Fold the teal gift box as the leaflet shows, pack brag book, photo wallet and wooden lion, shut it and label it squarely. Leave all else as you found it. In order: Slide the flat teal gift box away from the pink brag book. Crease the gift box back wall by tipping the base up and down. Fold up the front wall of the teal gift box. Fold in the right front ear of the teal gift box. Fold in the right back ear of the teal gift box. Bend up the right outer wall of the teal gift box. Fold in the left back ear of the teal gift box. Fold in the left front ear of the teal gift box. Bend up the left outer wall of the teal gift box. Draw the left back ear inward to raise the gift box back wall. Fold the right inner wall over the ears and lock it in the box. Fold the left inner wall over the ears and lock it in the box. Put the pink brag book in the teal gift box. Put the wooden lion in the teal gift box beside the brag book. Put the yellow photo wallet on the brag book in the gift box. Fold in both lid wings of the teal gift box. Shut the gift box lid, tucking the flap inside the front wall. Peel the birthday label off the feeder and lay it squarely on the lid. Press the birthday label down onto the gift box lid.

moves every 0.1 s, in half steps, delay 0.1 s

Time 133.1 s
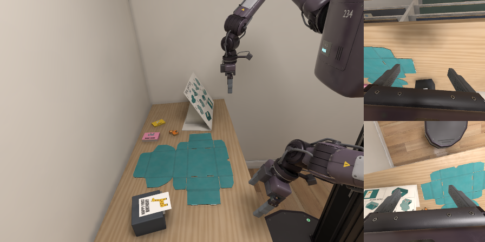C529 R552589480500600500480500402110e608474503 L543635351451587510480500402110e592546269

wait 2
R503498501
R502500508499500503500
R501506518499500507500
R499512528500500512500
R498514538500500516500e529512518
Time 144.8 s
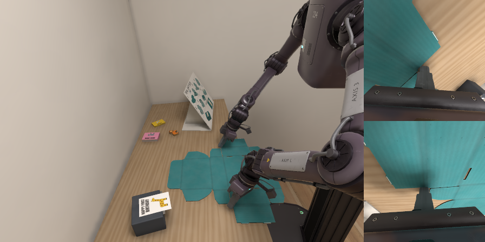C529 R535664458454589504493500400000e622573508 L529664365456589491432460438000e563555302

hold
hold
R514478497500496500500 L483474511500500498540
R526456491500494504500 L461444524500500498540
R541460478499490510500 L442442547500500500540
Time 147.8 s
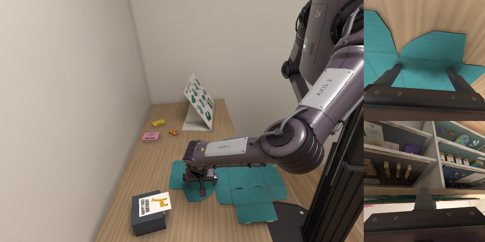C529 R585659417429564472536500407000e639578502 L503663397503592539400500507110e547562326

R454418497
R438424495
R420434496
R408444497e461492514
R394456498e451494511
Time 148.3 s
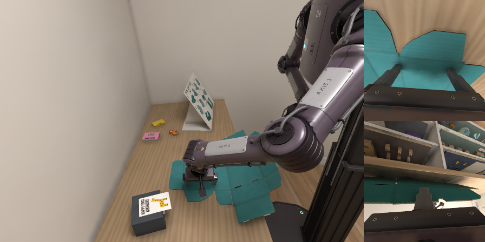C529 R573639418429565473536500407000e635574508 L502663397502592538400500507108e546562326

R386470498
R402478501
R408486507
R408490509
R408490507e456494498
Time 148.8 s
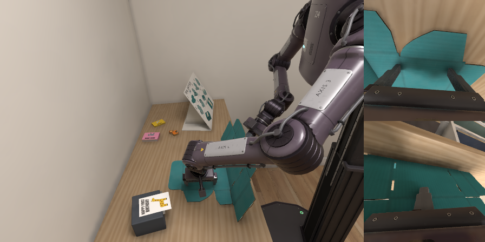C529 R545634418428564472536500407000e623573509 L502663397503592538400500507108e547562326

R420494506 L508526500
R438502505
R448508505
R452510505
R470508504
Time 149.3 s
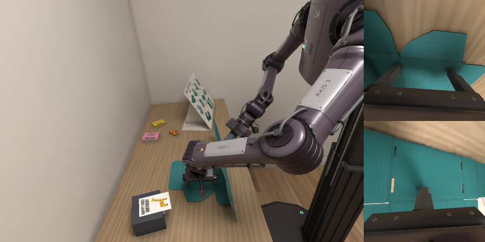C529 R528634420428564472536500407000e615573506 L502663397503592538400500507108e547562326

R496502500
R542494498
R582490496e533494518
R600494495e539496518
R602504494e541500510
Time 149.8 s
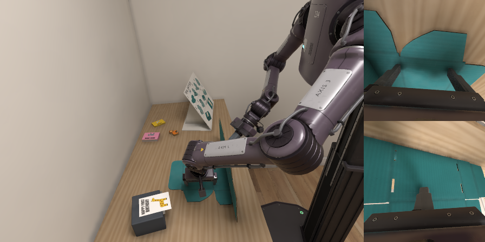C529 R541633419428564472536500407000e621572509 L502664397503592538400500507108e547562326

R598520495
R592536497
R588550501
R582558504 L510520499498500500460
R584556495e531514482 L514484499498500500460
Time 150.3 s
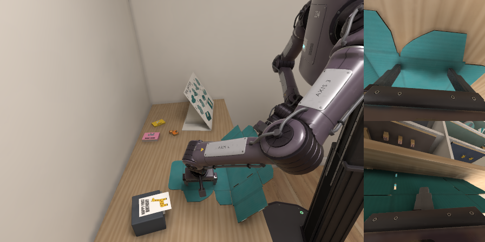C529 R567644419428564472536500407000e632575508 L502664397503592538400500507108e547562326

R589552487e529516476 L524442501500500500460
R593548485 L541420510502500502460
R597548485 L571432512502500502460
R587550485502494498500 L591452519504500502460
R569550486504488494500 L597468523506500500471
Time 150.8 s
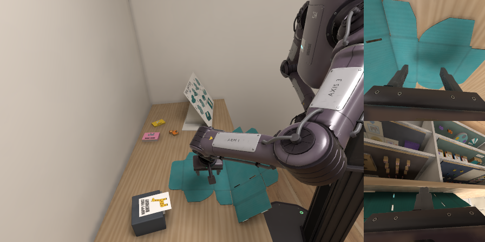C529 R591658415429565471538501407000e642579501 L517648399502592539400499507070e552557313

R543548488505480490500 L596476527506500498500
R522542493505474488500e473494516 L587480523504500498500
R508526500503482490500 L553488515
R502508502502492496500 L520496505502500500500
hold
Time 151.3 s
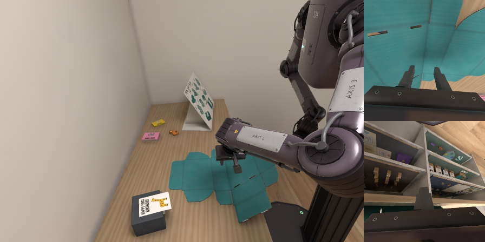C529 R597666413440571463552500415000e639578502 L534644404503591542400500506044e557557307

hold
hold
hold
hold
hold
L526522505
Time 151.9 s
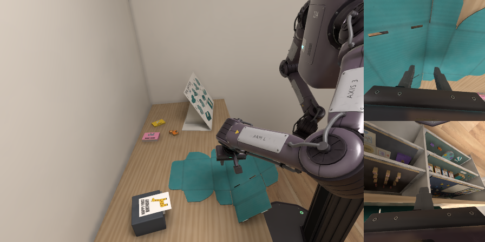C529 R597666413440571463552500415000e639578502 L534644404503590543400500506044e557557307

L548544507
L544554506
L528552502
L522550499
L524548499e505514512
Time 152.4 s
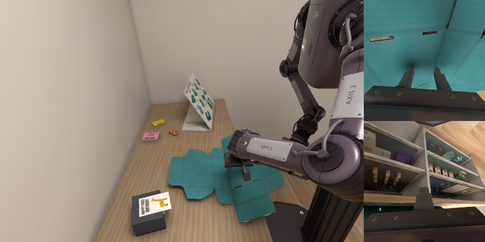C529 R597666413440571463552500415000e639578502 L543657405503590543400500506044e561562309

L518540499
L506528500
L502524500
L502526500
L502528500
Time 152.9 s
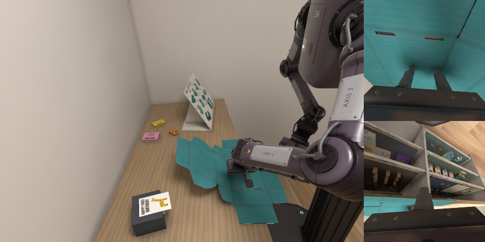C529 R597666413440571463552501415000e638578502 L545663405503590544400500506044e562564311

hold
hold
R478518501
R458536502
R442524503
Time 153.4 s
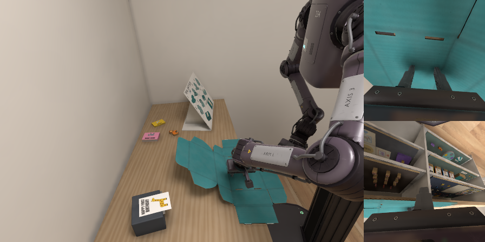C529 R593671413439571464552501415000e637579500 L545663405503590543400500506044e562564311

R440500505
R462472504
R486448503e493486524
R480438499e491486525
R472442496e491488519
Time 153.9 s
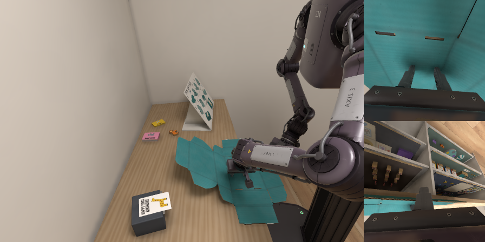C529 R585663413440571464552501415000e633577505 L545663405503590543400500506044e562564311

R458450496e487488515
R446460499e479490511
R436476500e474494505
R428490500e470500500
R426500496e468504494
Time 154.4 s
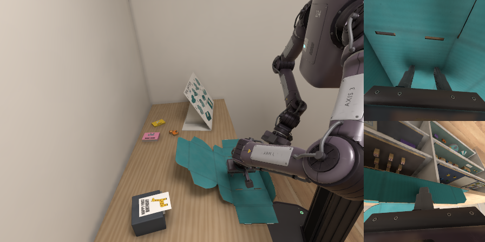C529 R572655413440571464552501415000e628575507 L545663405503590543400500506044e561564311

R431504492e469506488
R456500494
R486498499
R520496505
R550496507
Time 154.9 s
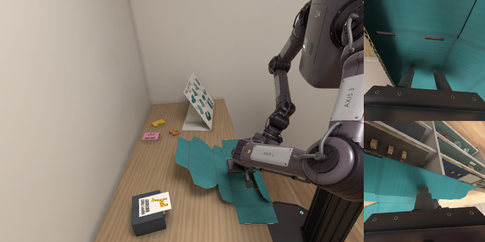C529 R565654412439571463552500415000e625575506 L545663405503590543400500506044e562564311

R568502506
R566502502500502500500
R540502500
R514500501
hold
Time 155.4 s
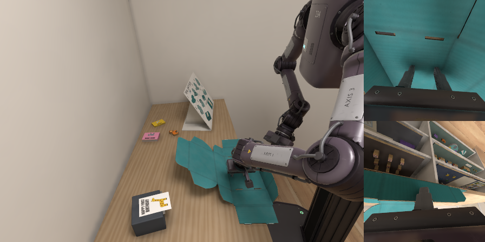C529 R578655413439571464551501414000e632575507 L545663405503590543400500506044e562564311

hold
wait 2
R496502502
hold
R496500502
hold
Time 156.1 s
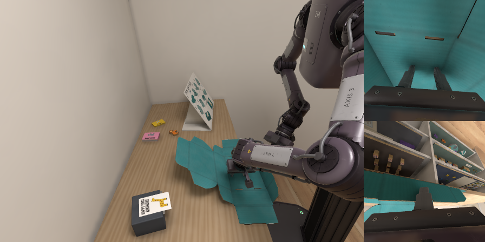C529 R578655413439571464551500414000e632575507 L545663405503590543400500506044e562564311

hold
R504510538e499482522
R508520572500502500500e506468540
R508518570496514498500
R505508552494526496500
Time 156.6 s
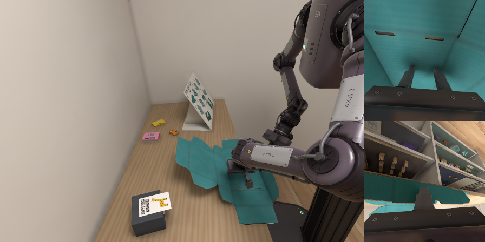C529 R579657422439571465550500413000e633571512 L545663405503590544400500506044e562564311

R502502542494530494500
R502502540494530494500
R500500540494532496500
R500500542494532496500
R502502542494532496500
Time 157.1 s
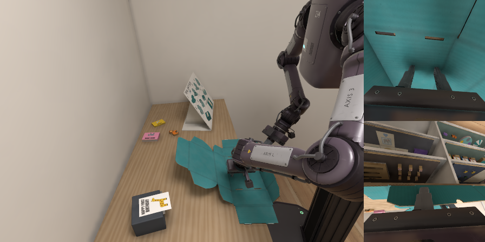C529 R580658434433572479523493403000e640570512 L545663405503590543400500506044e562564311

R500500542494532496500
R502500540494530494500e508498502
R496500538492528496500
R474492529488518499500
R453486517484506499500
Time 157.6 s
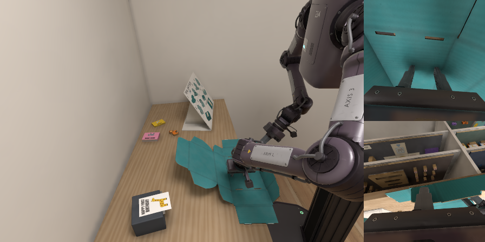C529 R580658444432573493495485401000e642568514 L545663405503590543400500506044e562564311

R440482501478500499500
R441482483472498500500
R448484467472498496500
R460488456471496490500
R475492449471492488500
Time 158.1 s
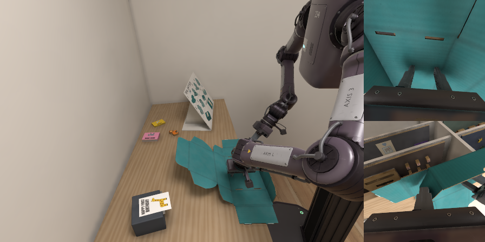C529 R566653440434572476493463407000e637565518 L545663405503590543400500506044e562564311

R491498444471490486500e474500501
R507504444473490485500
R519508449475490487500
R516506469483494491500
R506502496496498498500
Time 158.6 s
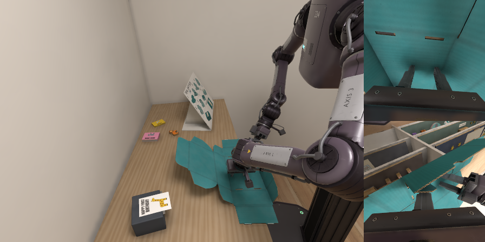C529 R566654426446570454495442418000e633566517 L545663405503590543400500506044e562564311

R497494524510504505500
R497488548523508511500
R495480560525508513500
R487474563519506509500
R472466568510504505500
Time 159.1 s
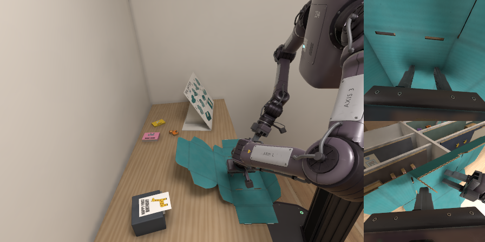C529 R566650436439572466494454412000e637562521 L545663405503590543400500506044e562564311

R456466569504500500500
R441494559504498494500e475470521
R429524548505496490500e456494504
R424540542507494486500e448510495
R424544540507494486500e445516487
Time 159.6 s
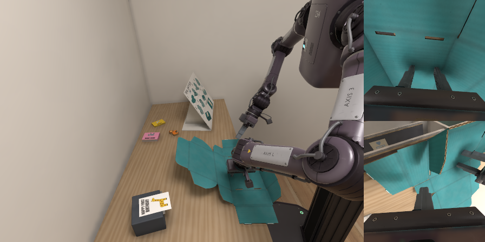C529 R551649452442576470494459409000e629556525 L545663405503590543400500506044e562564311

R422544536507496488500e443522479
R421544526505496490500e436524473
R420542508504496494500
R421534492
R451520485
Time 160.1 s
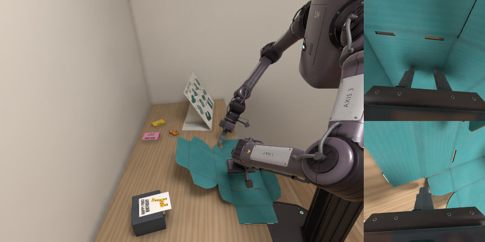C529 R529661458451582471494464407000e613564516 L545663405503590543400500506044e562564311

R487504485
R519480485
R537460476498500498500
R542456460498498494500
R539462446496496492500
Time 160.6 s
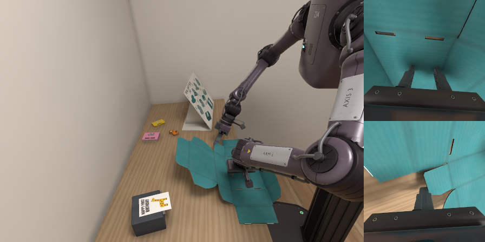C529 R529656454451583472493465407000e614562518 L545663405503590543400500506044e562564311

R528472432488496493500
R514478433483496491500e487504491
R504490432481494491500e477510483
R494500432480494493500e477518475
R487516439480496495500e478524467
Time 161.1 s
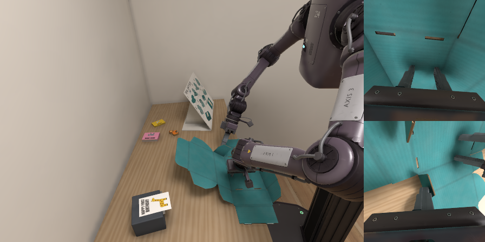C529 R534651436459582460495454412000e611565514 L545663405503590543400500506044e562564311

R479526449482498499500e478524463
R486520471488500501500
R496508492
hold
R500500502
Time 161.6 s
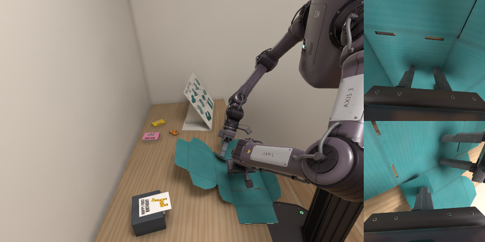C529 R531655427460577451495444417000e608568509 L545663405503590543400500506044e562564311

hold
hold
R512484539512502501500
R528470575522502503500
R541480588516502503500
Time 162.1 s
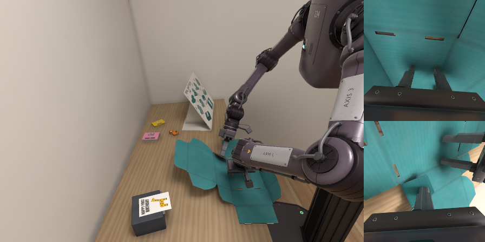C529 R533652433459580456494450414000e612565514 L545663405503590544400500506044e562564311

R553498583508502502500
R560508573506502504500e554464543
R563512559508502508500
R564514539515504515500
R565518522521506523500
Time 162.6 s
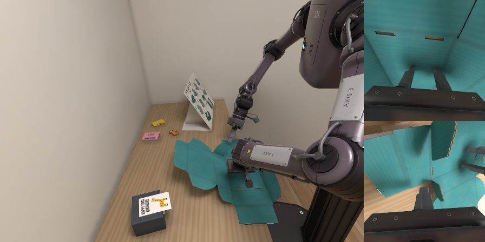C529 R548652452454582465495459409000e628557524 L545663405503590543400500506044e562564311

R567518514523508525500
R567518514523508525500
R565518516523508525500
R565518518523508525500
R565518518523508525500
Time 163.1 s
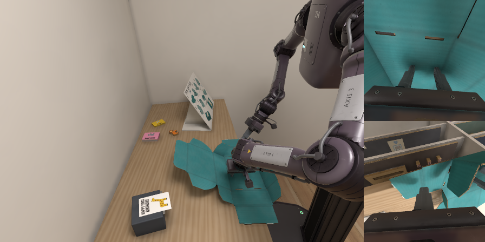C529 R567657456435574486496478402000e640561521 L545663405503590543400500506044e562564311

R559524517523508525500
R539546512519506519500e509548453
R510564507511504511500
R464560506
R436540507
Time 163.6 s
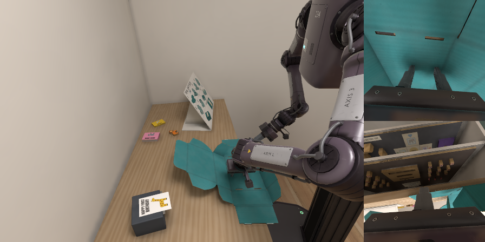C529 R578669459423564500494493400000e642572509 L545663405503590543400500506044e561564311

R451490511
R482442509498500498500
R498420500490500499500e505452550
R497418490482500497500
R493424474478498493500
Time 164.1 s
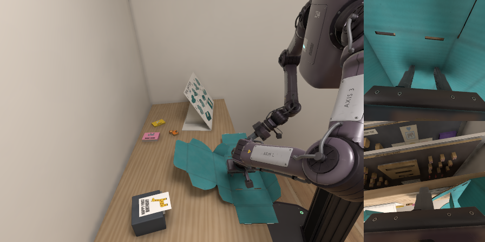C529 R570659460424565497494488401000e641565518 L545663405503590543400500506044e562564311

R492428458475498491500
R491436444475498491500 L504528500498502500500
R492448434475496491500
R492462428475496489500
R492472424473496489500
